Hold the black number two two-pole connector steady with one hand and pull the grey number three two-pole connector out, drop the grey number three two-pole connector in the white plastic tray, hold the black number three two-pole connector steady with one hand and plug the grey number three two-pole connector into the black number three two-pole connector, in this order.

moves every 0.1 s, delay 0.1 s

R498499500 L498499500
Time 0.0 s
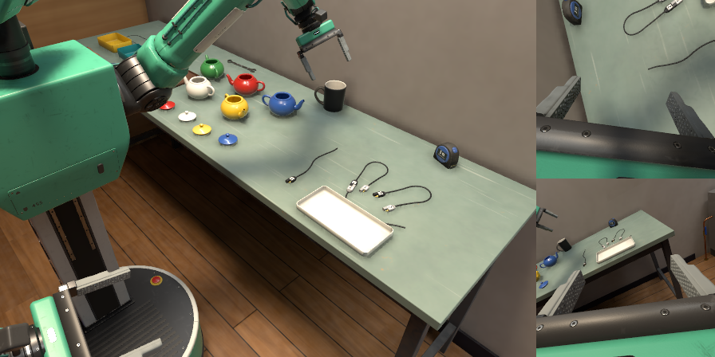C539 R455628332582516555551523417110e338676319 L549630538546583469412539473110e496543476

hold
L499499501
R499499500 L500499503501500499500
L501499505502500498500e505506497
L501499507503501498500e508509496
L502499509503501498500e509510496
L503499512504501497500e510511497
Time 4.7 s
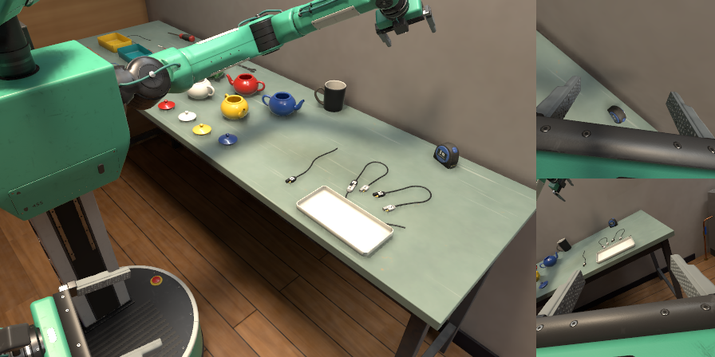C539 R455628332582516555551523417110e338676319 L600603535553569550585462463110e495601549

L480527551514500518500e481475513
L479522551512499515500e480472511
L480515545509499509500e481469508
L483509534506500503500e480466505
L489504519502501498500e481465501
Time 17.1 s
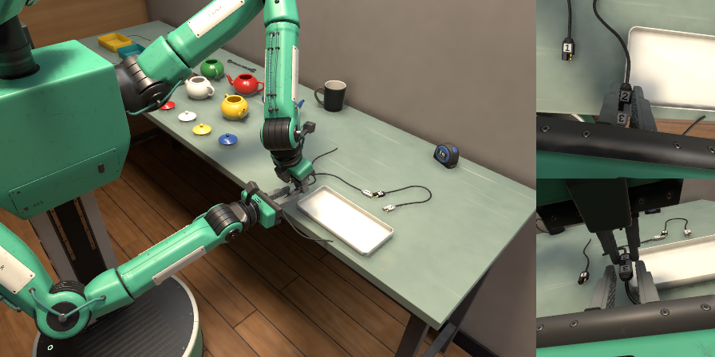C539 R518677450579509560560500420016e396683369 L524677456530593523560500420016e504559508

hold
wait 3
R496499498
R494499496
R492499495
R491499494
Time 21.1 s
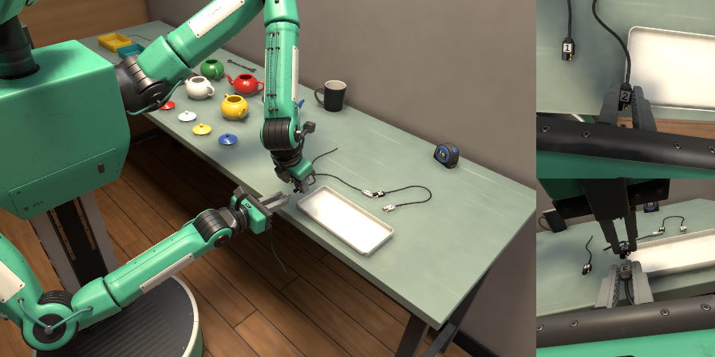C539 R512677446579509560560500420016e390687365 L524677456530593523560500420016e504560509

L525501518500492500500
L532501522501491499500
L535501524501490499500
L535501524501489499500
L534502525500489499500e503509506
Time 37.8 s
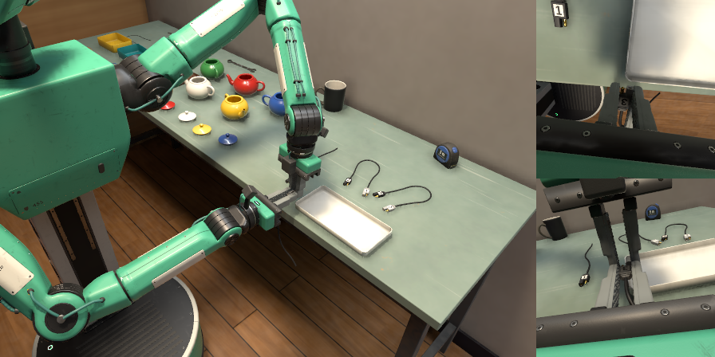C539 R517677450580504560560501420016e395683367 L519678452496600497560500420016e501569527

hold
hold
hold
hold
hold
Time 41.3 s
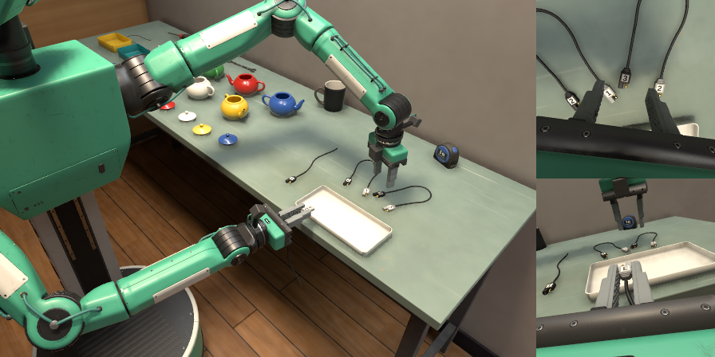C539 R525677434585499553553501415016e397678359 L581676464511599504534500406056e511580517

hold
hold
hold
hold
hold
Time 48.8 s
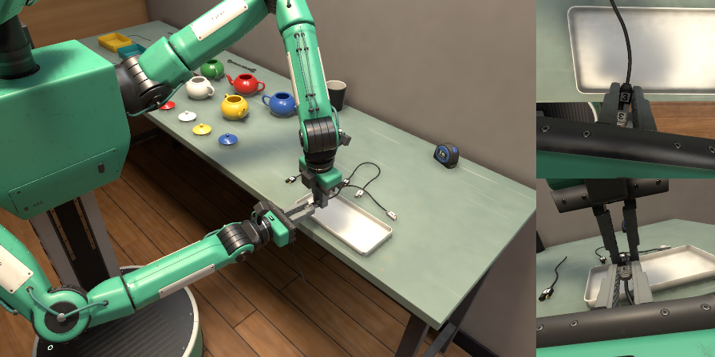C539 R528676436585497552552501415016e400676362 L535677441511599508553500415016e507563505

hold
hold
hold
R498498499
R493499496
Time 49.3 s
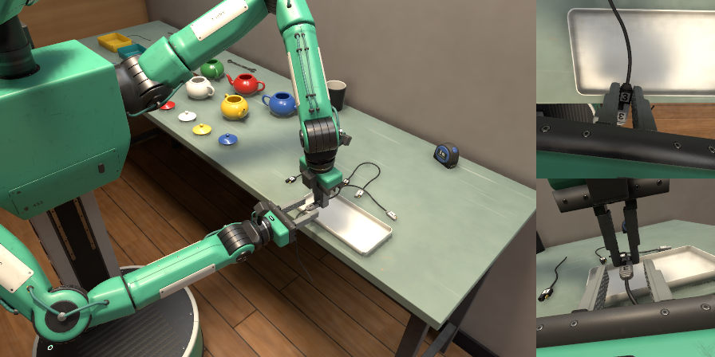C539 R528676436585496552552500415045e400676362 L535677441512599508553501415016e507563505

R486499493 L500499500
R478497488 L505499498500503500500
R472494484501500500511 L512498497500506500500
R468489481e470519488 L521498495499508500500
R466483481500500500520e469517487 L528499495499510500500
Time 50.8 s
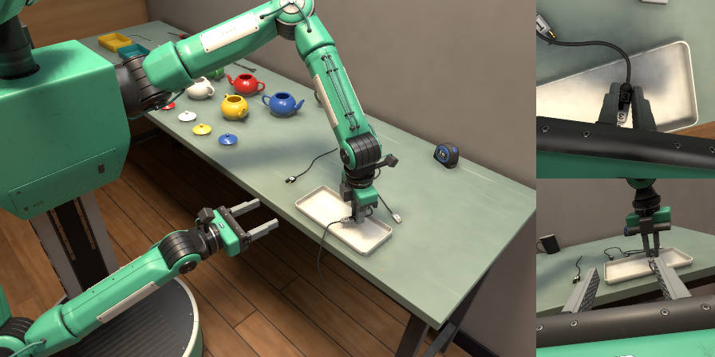C539 R500665419585496552552501415070e373692352 L559688436513599503523500403016e515576499

hold
L499500500500500500516
L499499500
hold
hold
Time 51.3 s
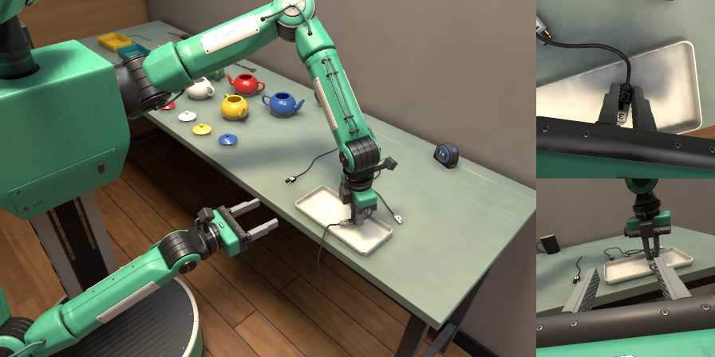C539 R500665419585496552552501415070e373692352 L559688436513599502523499403016e515577499

hold
hold
hold
hold
hold
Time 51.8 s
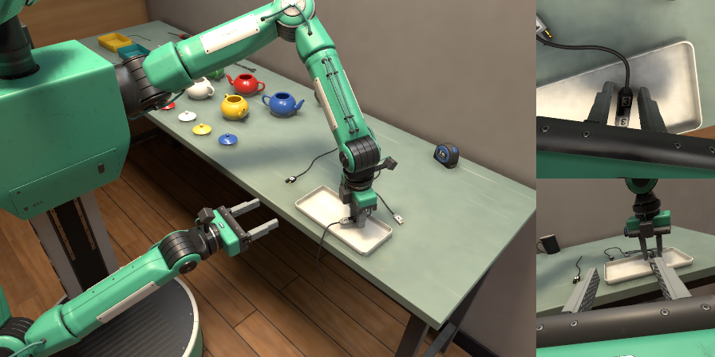C539 R500665419585496552552501415070e373692352 L559688436513599503523499403032e515577499

hold
hold
hold
hold
hold
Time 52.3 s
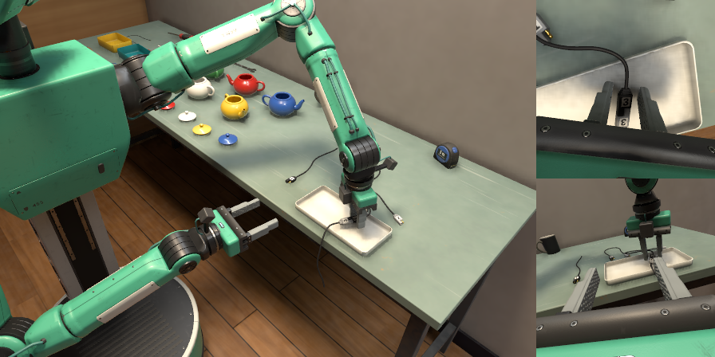C539 R500665419585496552552501415070e373692352 L559688436513599503523499403032e515577499

hold
hold
hold
L497485500
L495471499500500500518e493486505
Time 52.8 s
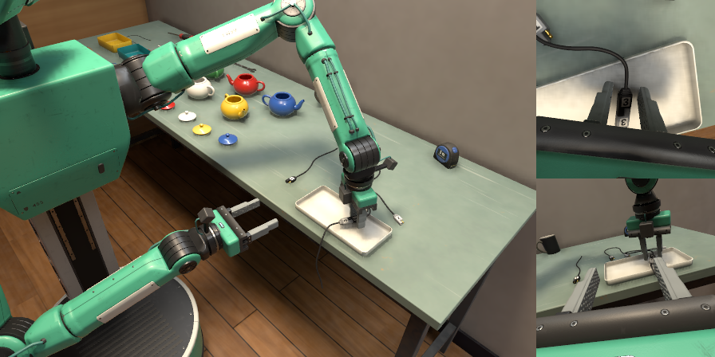C539 R501665419585496552552501415070e373692352 L559688436512599503523500403032e515576500

L493460498
L492455498500500500533
L493453499
L494456499
L495472499
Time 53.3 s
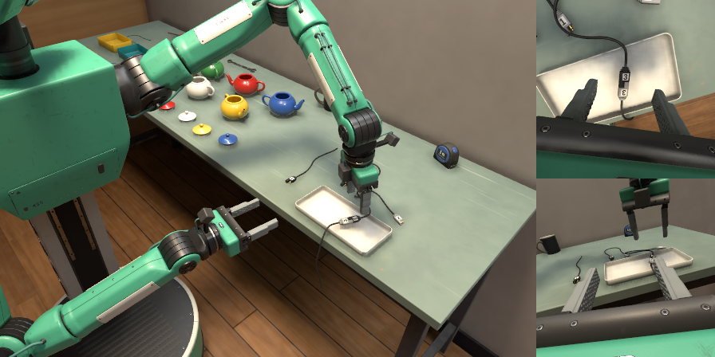C539 R500665419585496552552501415070e373692352 L556666435513599502523499403070e508567507

L497489500
hold
hold
hold
hold
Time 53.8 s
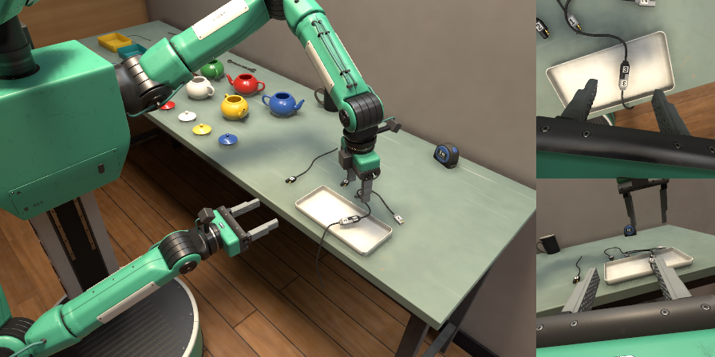C539 R501665419585496552552501415070e373692352 L556661435512599502524499403070e508566508

hold
hold
hold
hold
hold
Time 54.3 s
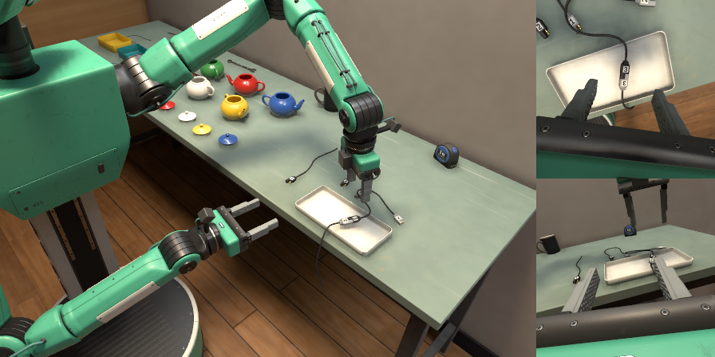C539 R500665419585496552552501415070e373692352 L555661435512599502524499403070e508566508

hold
hold
hold
hold
hold
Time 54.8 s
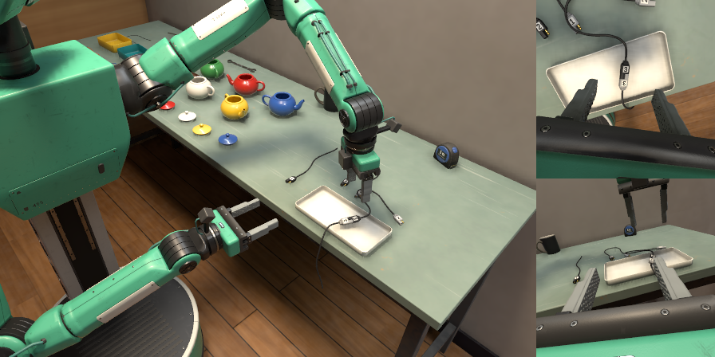C539 R500665419585496552552501415070e373692352 L555661435512599502524499403070e508566508

done
